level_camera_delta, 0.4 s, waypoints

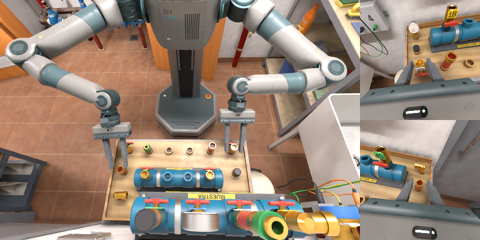R -273 707 147, 4 64 -76, -100 0 -5, 46. L 189 732 212, -1 67 -74, -100 0 2, 46. Base. Camera 796, -4 90 43, 100 4 0

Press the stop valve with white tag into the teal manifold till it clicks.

R500500500500500500500 L500502499500500500460 B500500500
